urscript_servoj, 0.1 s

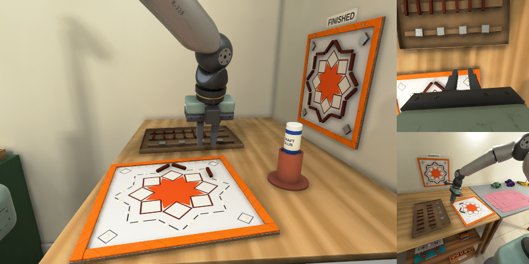R joints -6 40 30 90 -5 48 -65, 539 319 833, -4 28 -96, 99 13 -1, 24. Torso joints 403. Base. Camera 492 -230 1024, 5 96 -29, 100 -5 -1
servoj([-0.1095, 0.7049, 0.5224, 1.5710, -0.0801, 0.8319, -1.1424])
rq_move(199)
set_torso([0.403])
set_base([0.000, 0.000, 0.0000])

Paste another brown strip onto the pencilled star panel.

servoj([-0.2324, 0.7517, 0.4903, 1.4575, -0.1098, 0.8734, -1.0415])
